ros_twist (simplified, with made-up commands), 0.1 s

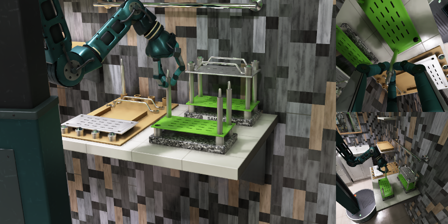R 383 -271 166, 17 -9 -98, -15 98 -12, 9, tips 0 -14 150, 10 6 148, -10 6 148. Base. Camera -945 -521 525, 93 18 -32, 18 -98 -3

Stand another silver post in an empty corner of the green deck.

twist: {linear: {x: 0.000, y: 0.000, z: -0.051}, angular: {x: 0.00, y: 0.00, z: 0.00}}
gripper: {position: 0.037}
thumb: {thumb_x: 0.000, thumb_y: 0.000, thumb_z: 0.000}
index: {index_x: 0.010, index_y: 0.000, index_z: 0.000}
middle: {middle_x: 0.000, middle_y: 0.000, middle_z: 0.000}
cmd_vel: {linear: {x: 0.000, y: 0.000}, angular: {z: 0.00}}
